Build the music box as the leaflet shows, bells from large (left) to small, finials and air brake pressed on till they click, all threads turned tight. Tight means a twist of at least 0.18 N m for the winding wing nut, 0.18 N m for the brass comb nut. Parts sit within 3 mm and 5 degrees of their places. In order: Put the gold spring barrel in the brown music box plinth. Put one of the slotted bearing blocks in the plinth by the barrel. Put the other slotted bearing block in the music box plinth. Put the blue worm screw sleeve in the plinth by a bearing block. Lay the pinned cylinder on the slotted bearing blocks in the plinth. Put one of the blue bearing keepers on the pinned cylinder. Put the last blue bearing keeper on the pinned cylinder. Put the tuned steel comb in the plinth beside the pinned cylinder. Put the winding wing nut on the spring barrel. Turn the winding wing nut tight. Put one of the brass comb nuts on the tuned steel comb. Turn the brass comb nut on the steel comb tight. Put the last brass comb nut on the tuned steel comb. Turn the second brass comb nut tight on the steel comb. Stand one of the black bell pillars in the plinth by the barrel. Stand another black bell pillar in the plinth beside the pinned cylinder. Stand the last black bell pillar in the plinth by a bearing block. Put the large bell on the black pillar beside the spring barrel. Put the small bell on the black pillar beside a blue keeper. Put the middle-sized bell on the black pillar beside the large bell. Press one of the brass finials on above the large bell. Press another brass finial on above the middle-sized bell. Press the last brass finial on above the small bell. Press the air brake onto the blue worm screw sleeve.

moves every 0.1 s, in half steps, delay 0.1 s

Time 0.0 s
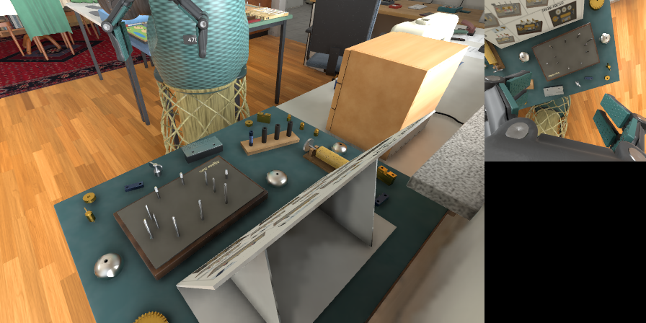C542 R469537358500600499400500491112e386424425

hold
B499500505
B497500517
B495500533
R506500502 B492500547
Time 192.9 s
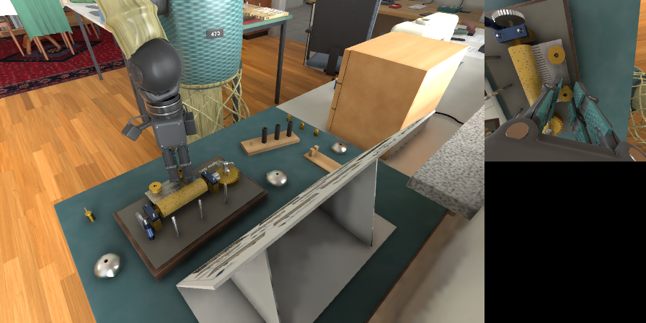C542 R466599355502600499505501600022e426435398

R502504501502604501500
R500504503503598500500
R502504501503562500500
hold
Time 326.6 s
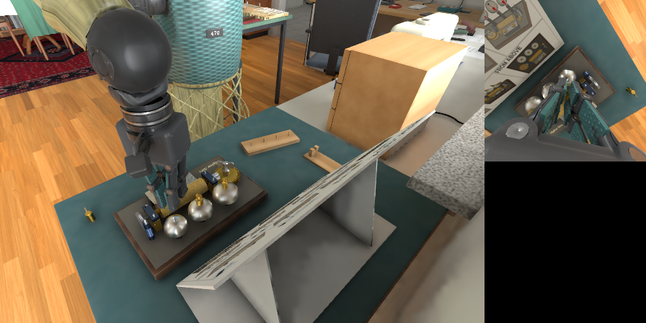C542 R470585321501600500405501530008e388460378

R498516499
R500510503
R502508501
hold
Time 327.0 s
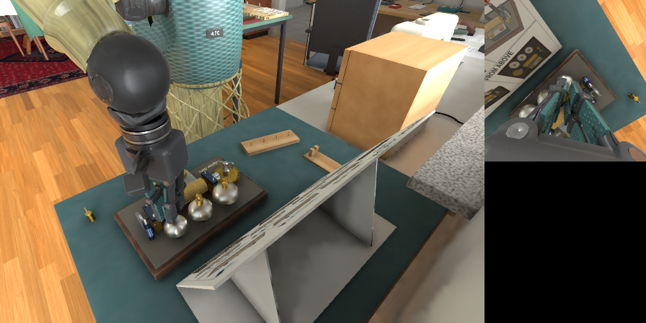C542 R470589320501600499404501530008e389461378

hold
hold
hold
hold
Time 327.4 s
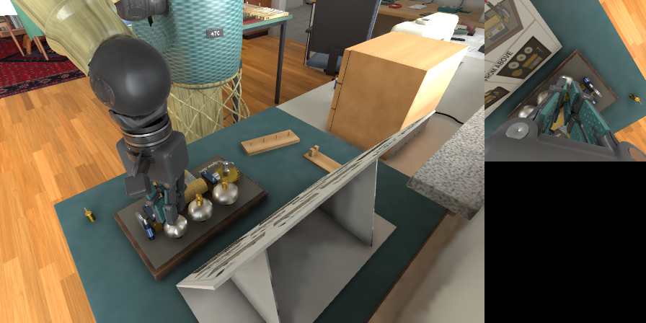C542 R470589320501600499404501530008e389461377

hold
R500498503
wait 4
R500502500
R500504500
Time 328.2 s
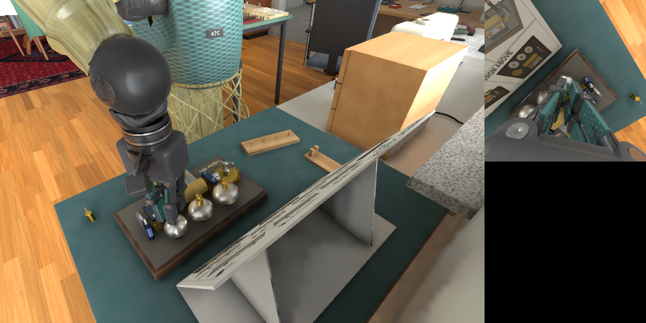C542 R470589320501600499404501530008e389461378

R500508500
R502508501
R502508501
R502508501
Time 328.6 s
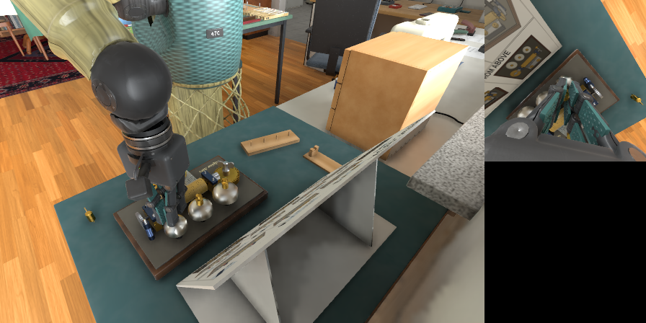C542 R470591320501600499404501530008e390462377

R500508500
R502510501
R502510501
R502508501
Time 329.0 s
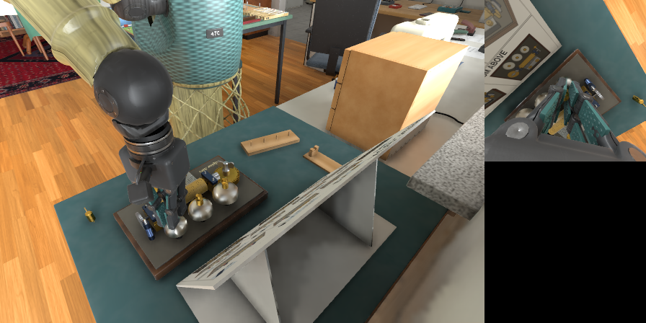C542 R470593320501600499404501530008e391463376

R502510501
R502514501e500510493
R502518501e500512493
R502524501e503512492
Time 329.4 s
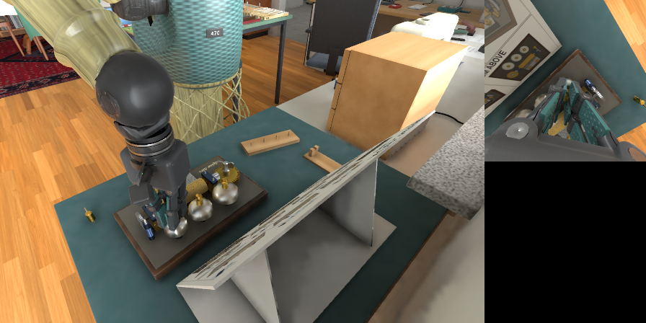C542 R470593320500600499404501530008e391463376

R503500500e500498500
R502500501e499498502
Re497500500
hold
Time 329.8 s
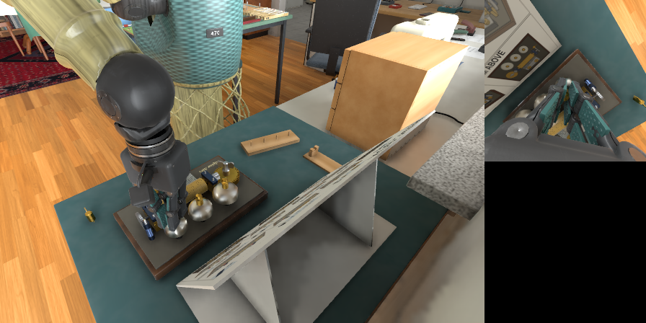C542 R469593320500600499404500530008e391463376

hold
hold
R503496502
R503494502
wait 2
R500498503500500500500
hold
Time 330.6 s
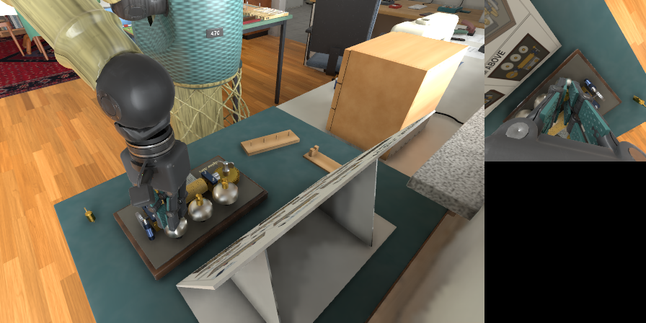C542 R469593320500600499404500530008e392463376

hold
hold
R500498500
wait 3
R502498501500500500510
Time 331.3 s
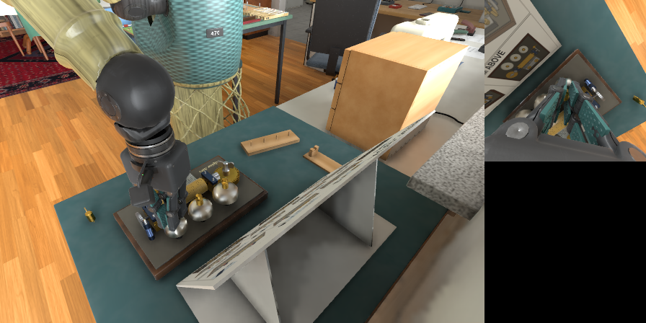C542 R469593320500600500404500530008e391463376

hold
hold
hold
R499496502
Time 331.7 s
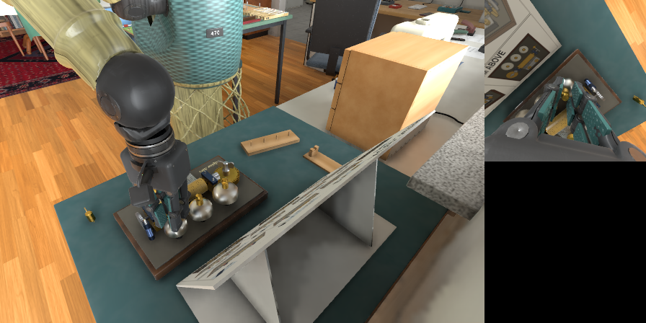C542 R470593320500600500404500530018e391463376

R499478502498500499500
R500458503
R498450503500498500500
R489458504500492500518e472490514
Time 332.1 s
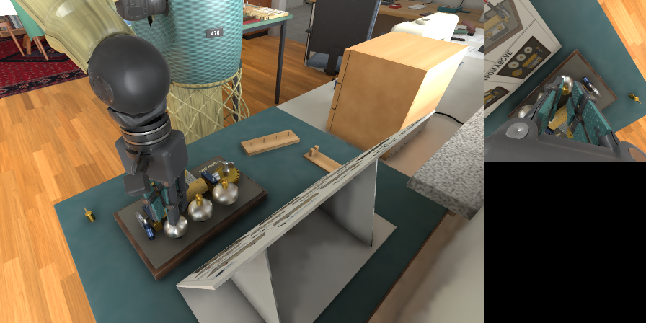C542 R469586320501600499404501529018e389459379

R468476509500480500500e450500513
R448490516500470500500e435506513
R440496520502466501500
R440498520502462501500
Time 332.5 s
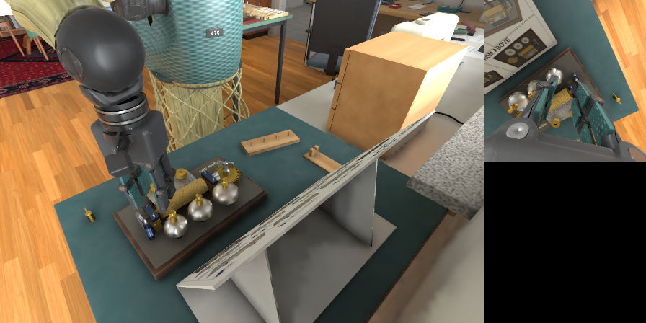C542 R459583323501600499400501509036e376460382

R441502518500462500500
R440502517500464500500e428520519
R438502519502464501500e428524519
R440502520502464501500e432524521
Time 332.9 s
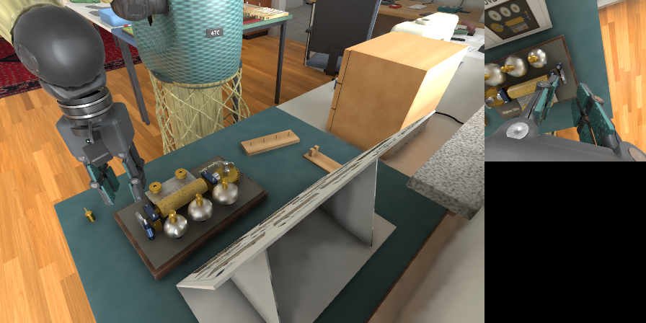C542 R446583327501600499402501480036e360464387

R441500518502462501500e434524525
R440500520500462500500e432526527
R440502520499464502500e431528528
R440506520500464503500
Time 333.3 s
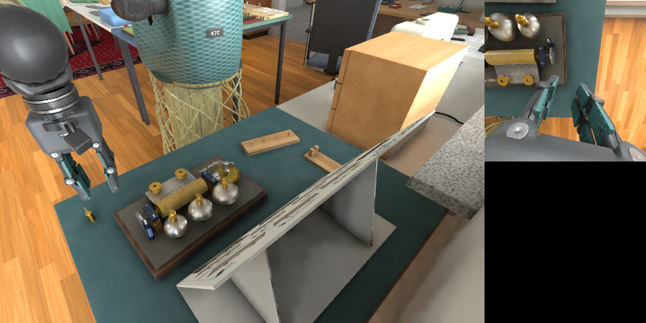C542 R432583331501600499411501454036e344470393

R441518518502462501500
R444532518502464501500
R452560514500472500500e458546509
R466578509500480500500e479542494
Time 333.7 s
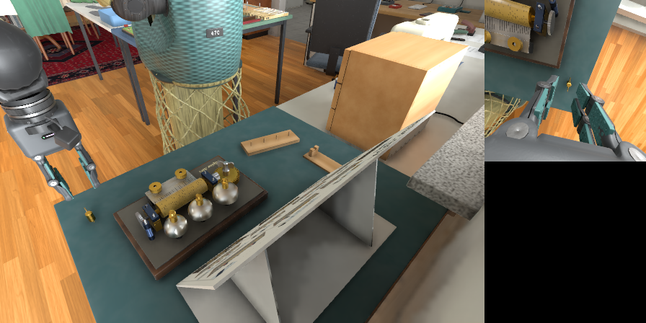C542 R420591335501600500427501432036e332479397

R484570505e498530486
R496550505e508518483
R502528504499500502500e506508489
R502516501
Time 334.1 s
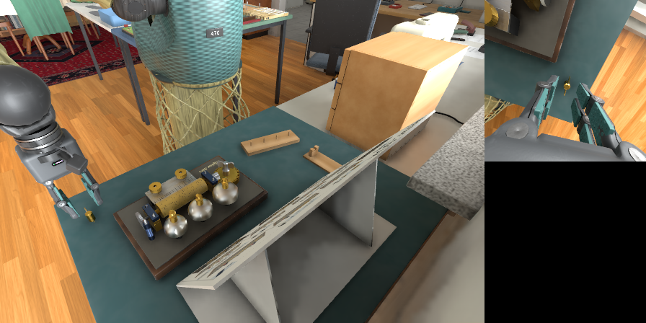C542 R418604336501600500430501429036e332484394

R500510500
hold
R502500501
hold
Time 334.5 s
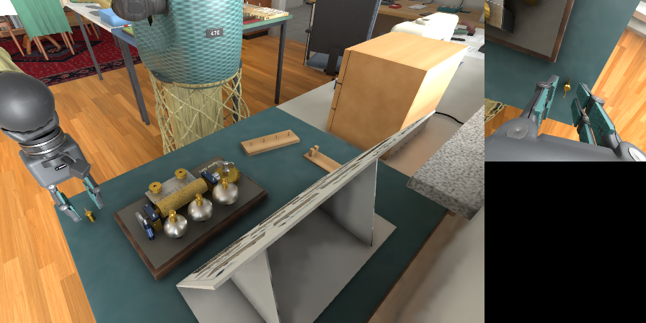C542 R418605336501600500430501429036e333484394

hold
R500500500
R501512498
R504522495500498500500
R504526495
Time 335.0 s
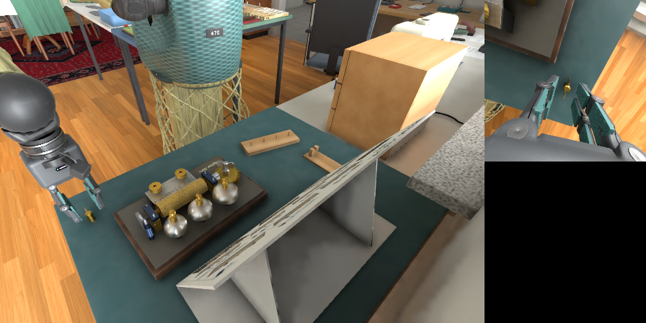C542 R418607335501600500430501428036e334485392

R501524498
R499516502
R499510502
hold
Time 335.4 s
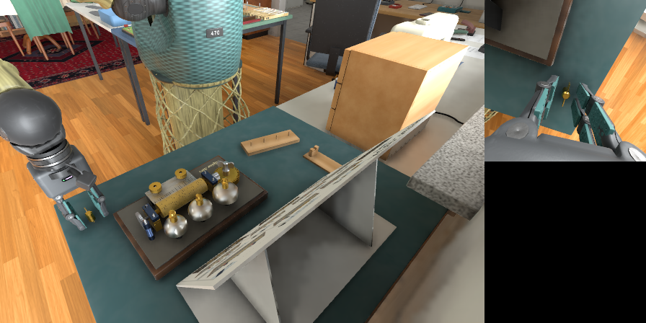C542 R418612335501600500430501428036e336485391

hold
R502498501500500500464
hold
hold
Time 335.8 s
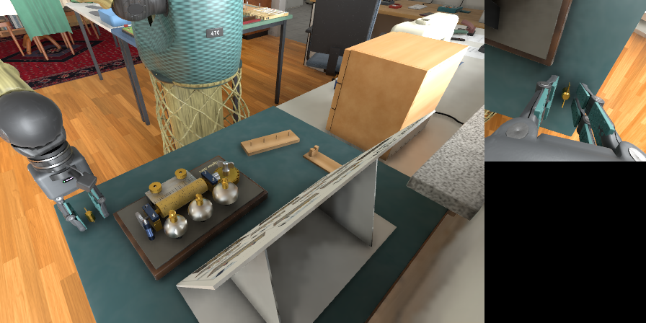C542 R418612335501600500430501428022e336485390

hold
hold
hold
R503478500500502500500e491498508
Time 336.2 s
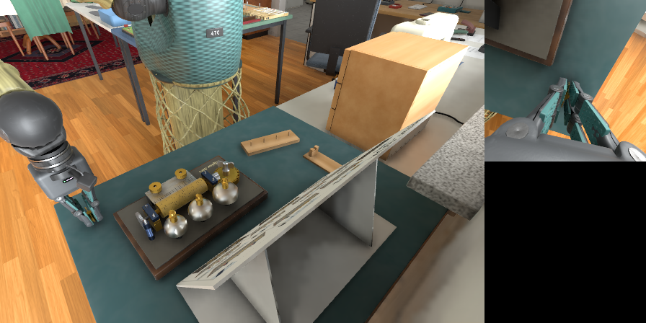C542 R418612335501600500430501428008e336485390

R504456498500506500500e489490514
R514440495499516502500e502476511
R526434492499528502500
R533446490500534500500
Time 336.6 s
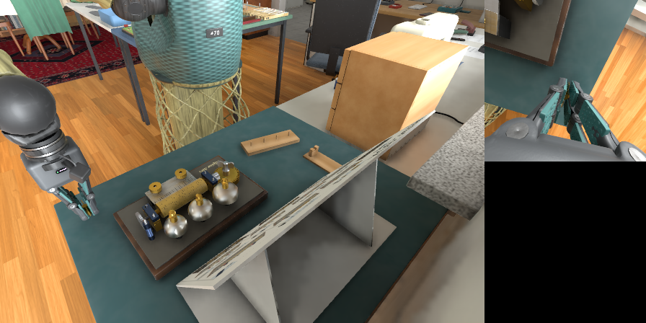C542 R421600334500600500422500437008e336481393

R534460488500536500500
R531474488500536500500e533474490
R531480489500536500500e531480489
R531482488500536500500e531480488
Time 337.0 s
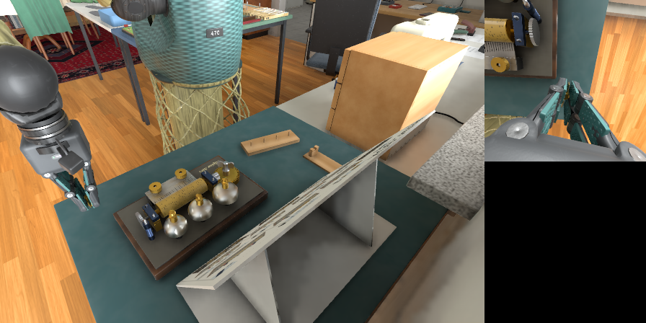C542 R427594331500600500409500458008e343474391

R532482487498536499500
R531486488498536499500
R533488490501536498500
R531488488501536498500
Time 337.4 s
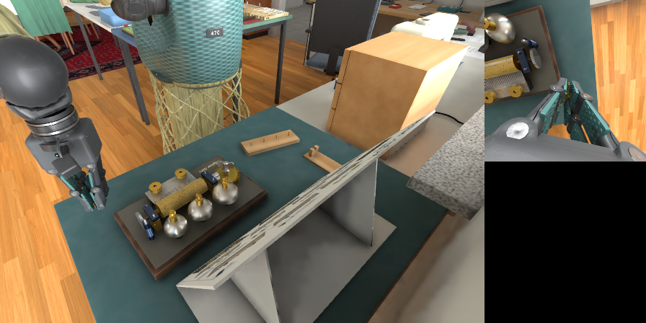C542 R434591329501600499401500485008e352469388

R531486488498536499500e537482491
R533486490498536499500e536482492
R531488488500536500500e540482490
R531488488500536500500e539480492
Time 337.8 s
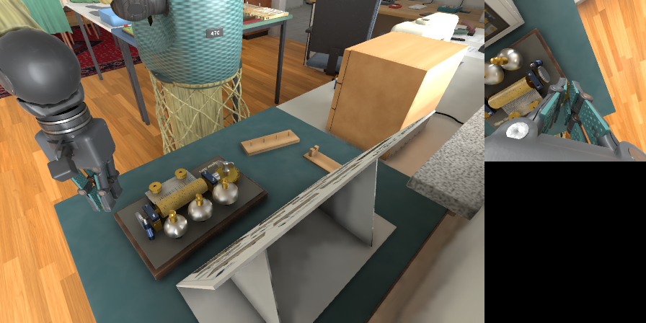C542 R441588326501600499401501513008e360464386

R531488488498536499500e538480493
R531486488498536499500e539482495
R531488488500536500500e542484494
R531490488500536500500e542484494
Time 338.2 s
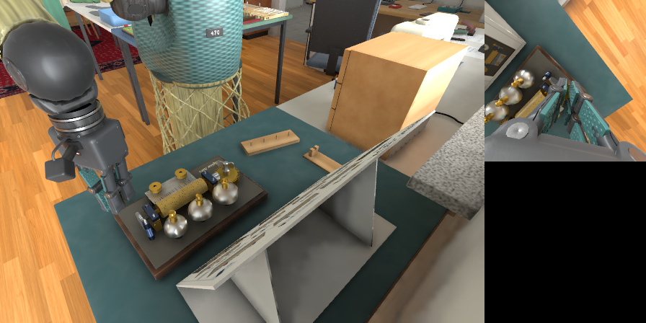C542 R448585322501600499410501543008e369460385

R531490488500536500500e542484494
R531492488498534499500e542486494
R530498490498532499500e539488495
R520508493500524500500
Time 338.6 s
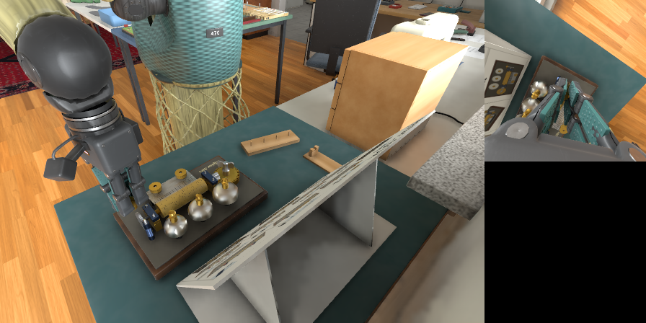C542 R455584320501600498424502565008e379457383

R512516497500514500500
R506518499498506499500
R500514500
R500508500
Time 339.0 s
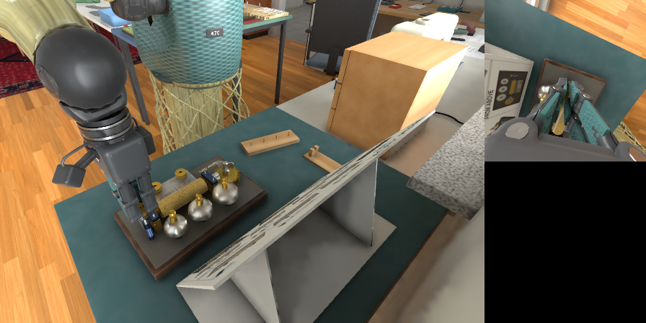C542 R457588319501600498429502570008e382457382

R502504501
hold
hold
hold
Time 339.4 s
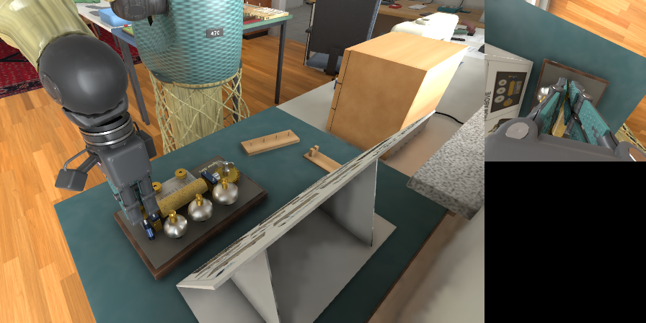C542 R457589319501600498429502570008e382458382

R500500500502500501500
hold
R502504501
R502508501
R502510501
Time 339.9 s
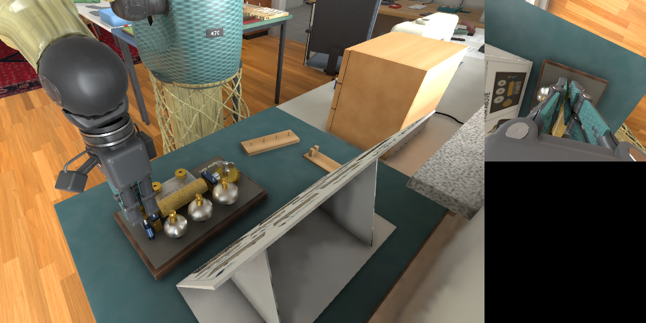C542 R457590319501600499429501570008e383458381

R502510501
R502510501
R502510501
R502512501
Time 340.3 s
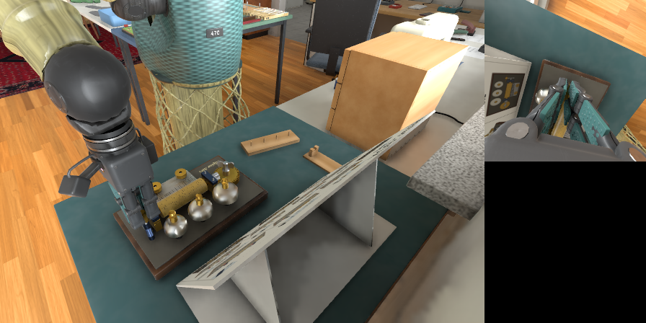C542 R457592319500600498429502570008e384459380

R502512501e495512494
R500512503
R500518503
R500522503
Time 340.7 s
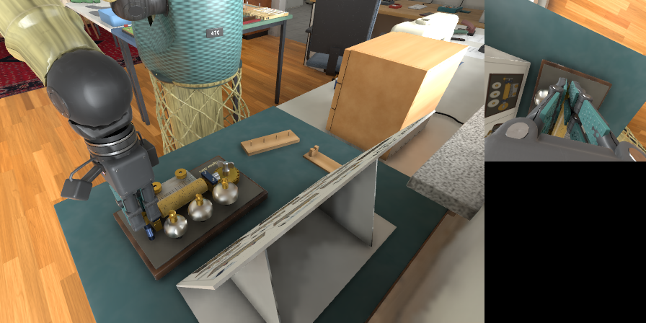C542 R457593319500600498429502570008e384460380

R502500501
hold
hold
hold
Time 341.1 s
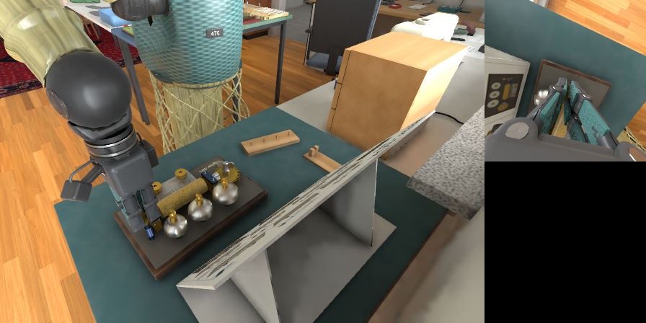C542 R457593319500600499429501570008e384460380

hold
hold
R503496502
R503494502
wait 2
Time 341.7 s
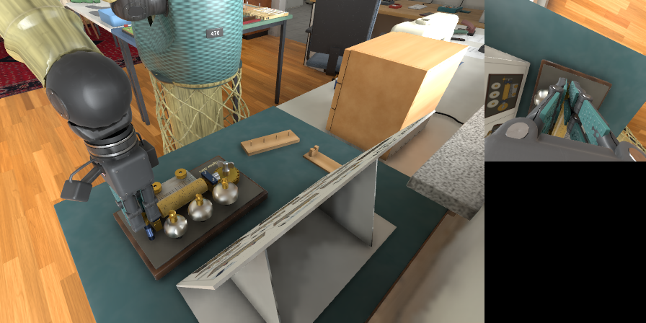C542 R457593319500600499429501570008e384460380

R502498501
hold
hold
hold
R502498501500500500510
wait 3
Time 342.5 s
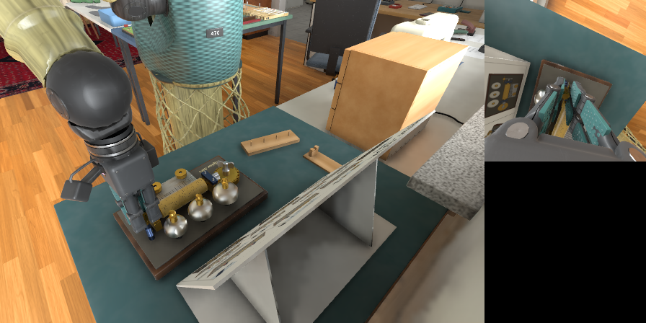C542 R457593319500600499429501570018e384460380

R499492502
R500474503
R496452505500500500540
R486434509500500500540e463476529
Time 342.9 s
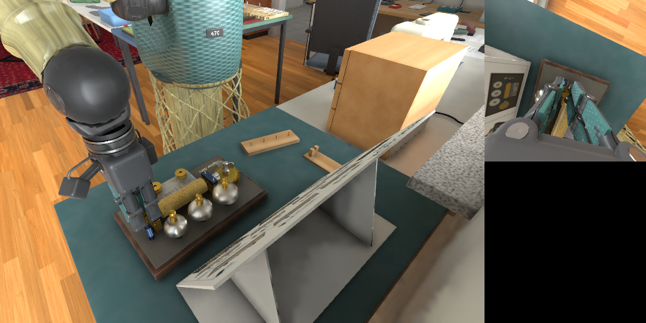C542 R456587319500600499429501570021e382457382

R464434518500500500540
R436448529502500501540
R418464536502500501540e420482550
R414476538502502501539e413494549
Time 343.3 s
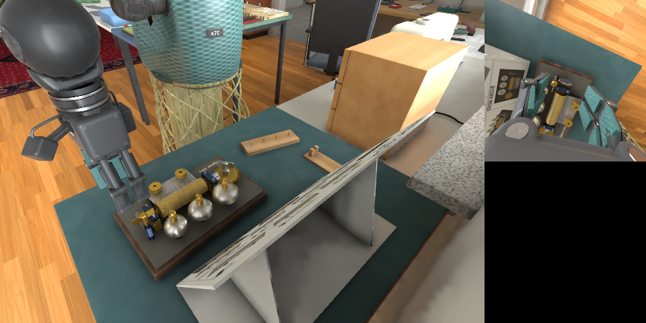C542 R446576324500600499429501570085e368452392

R422486534e427498543
R441494525502500501500e449498531
R462496517
R479496512
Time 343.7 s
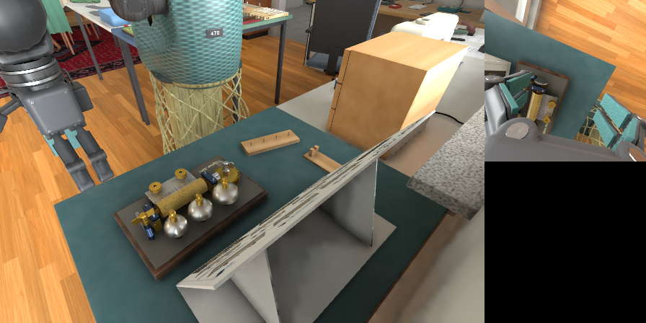C542 R431573330501600499429501571112e355451400

R488498506
R493498502502500501500
R496500502
hold
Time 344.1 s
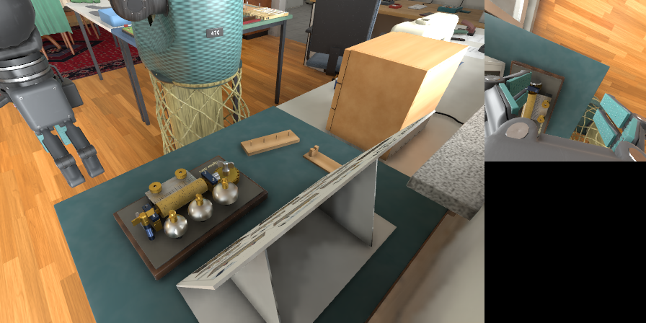C542 R428573332500600500429500570112e353451401

hold
hold
hold
hold
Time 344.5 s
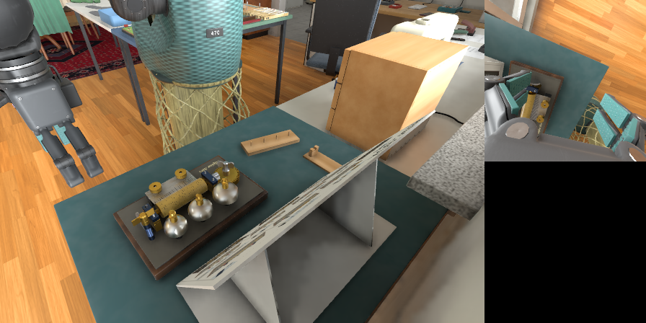C542 R428573332500600500429500571112e353451401

hold
hold
hold
hold
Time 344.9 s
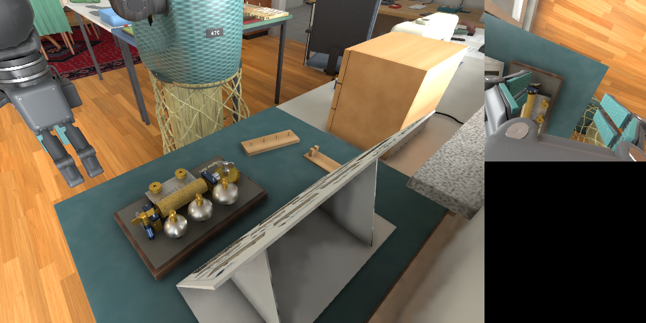C542 R428573332500600500429500571112e353451401

done
